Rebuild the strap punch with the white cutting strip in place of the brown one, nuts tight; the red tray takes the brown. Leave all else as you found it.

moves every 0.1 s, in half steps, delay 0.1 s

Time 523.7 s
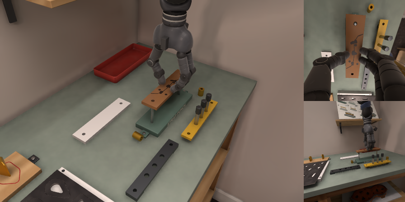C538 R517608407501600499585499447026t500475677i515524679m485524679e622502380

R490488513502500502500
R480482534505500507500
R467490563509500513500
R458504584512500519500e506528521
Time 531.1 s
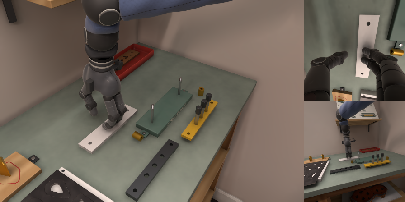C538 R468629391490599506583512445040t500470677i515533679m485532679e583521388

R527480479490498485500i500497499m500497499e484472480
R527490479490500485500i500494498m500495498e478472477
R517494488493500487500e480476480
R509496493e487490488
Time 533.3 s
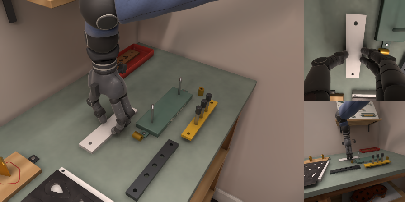C538 R475631387501600500584499446033t500472677i515528678m485528678e581516385

Rt500506500
Rt500507500
Rt500507499
Rt500508499
Rt500508499
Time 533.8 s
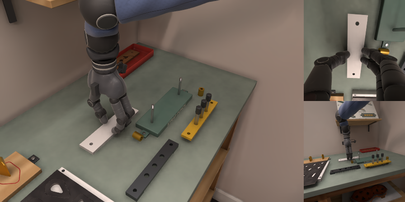C538 R475631387500600500584499446030t500477678i515529678m485529678e581516385

Rt500506500
Rt500506498i500495499m500495499
Rt500516493i500485496m500485496
Rt500526486i500476492m500476492
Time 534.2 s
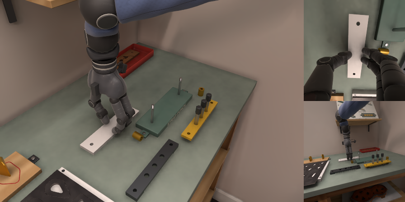C538 R475631387500600500584499446026t500482677i515530679m485530679e581516385

Rt500530484i500474491m500474491
hold
hold
R502482498
R510458503
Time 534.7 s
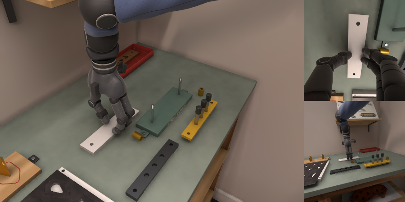C538 R475631387501600499584499446026t500482677i515530679m485530679e581516385

R531432514
R558422525e559462493
R576428537e575464494
R586438542e581472497
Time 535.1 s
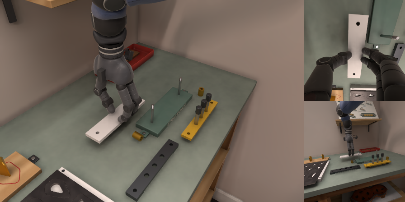C538 R482620390501600500584499446026t500482677i515530679m485530679e589510383

R587446546e578464487
R586446544e573454476
R586444542e571462478
R584450540e570478488
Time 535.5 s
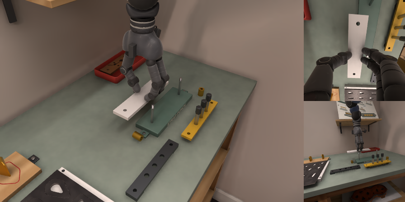C538 R500608400500600499584500446026t500482677i515530679m485530679e607502380

R571480534e556498500
R552512524e537514510
R527526513e517518512
R508524503
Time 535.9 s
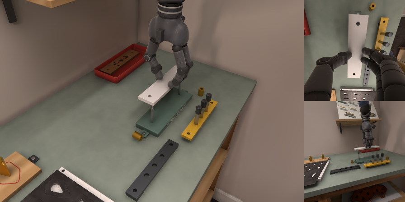C538 R515604407500600499584499446026t500482677i515530679m485530679e620500379

hold
hold
R500496496
hold
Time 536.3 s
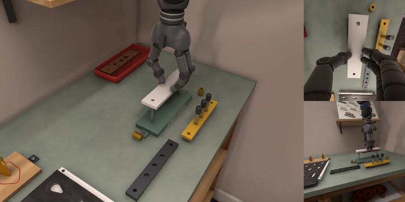C538 R516608408501600499584499446026t500482677i515530679m485530679e620501380

hold
hold
R498500498
R498504498500498498500
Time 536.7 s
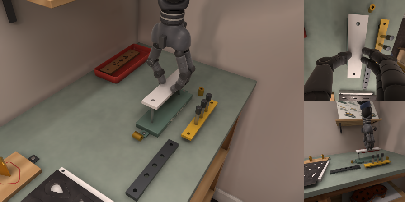C538 R516608408501600499584499446026t500482677i515530679m485530679e620501380

R500510498
R500514498
R500518498
R500516498
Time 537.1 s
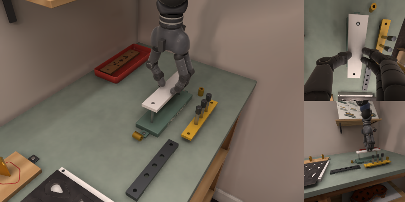C538 R516611408502600499585498447026t500482677i515530679m485530679e619502381

R500508498
hold
R500496496
hold
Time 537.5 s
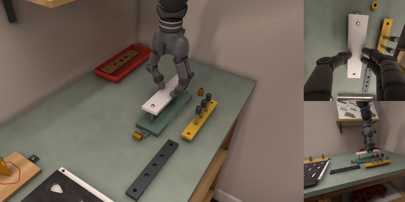C538 R516613408502600499585498447026t500482677i515530679m485530679e619504382

R498500496
R498514498
R500532498
R500544498
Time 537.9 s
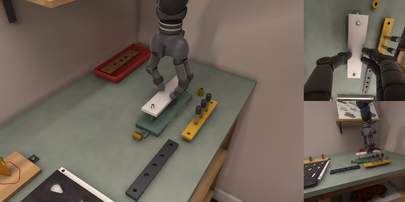C538 R516615408502600499585498447026t500482677i515530679m485530679e619505383

R500548496e496526518
R500540496e496522514
R500528496t500529484e499518512
R498514498t500520489i500480493m500480493e499512510
